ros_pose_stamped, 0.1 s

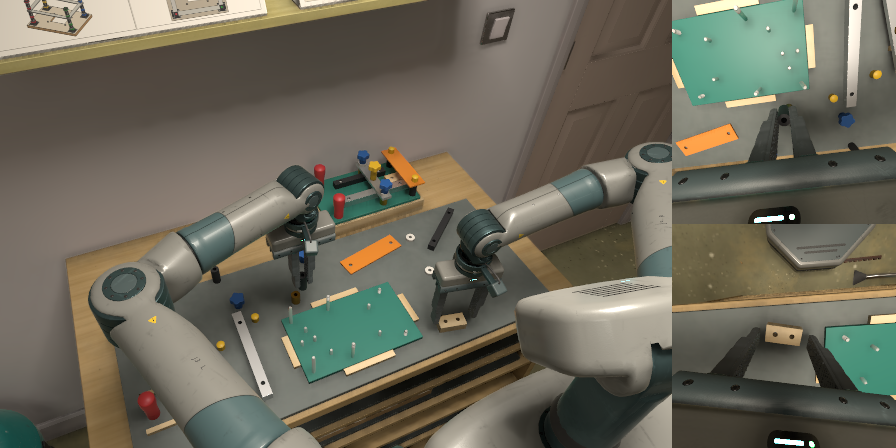R 444 -209 59, 0 0 -100, 21 98 0, 76. L 617 78 124, 1 -1 -100, 0 100 -1, 17. Base. Camera -33 321 1014, 62 -30 -72, -41 -91 3
right_pose: {position: {x: 0.4440, y: -0.2089, z: 0.0588}, orientation: {x: -0.108, y: -0.994, z: -0.001, w: 0.002}}
right_gripper: {position: 0.0762}
left_pose: {position: {x: 0.6172, y: 0.0782, z: 0.1239}, orientation: {x: -0.001, y: 1.000, z: -0.004, w: 0.005}}
left_gripper: {position: 0.0173}
base: {forward: 0.0000, left: 0.0000, turn_left: 0.000}

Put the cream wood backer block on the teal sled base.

right_pose: {position: {x: 0.4439, y: -0.2088, z: 0.0589}, orientation: {x: -0.108, y: -0.994, z: -0.001, w: 0.001}}
left_pose: {position: {x: 0.5972, y: 0.1177, z: 0.1354}, orientation: {x: -0.001, y: 1.000, z: -0.001, w: -0.001}}
left_gripper: {position: 0.0114}
base: {forward: 0.0001, left: -0.0001, turn_left: 0.000}
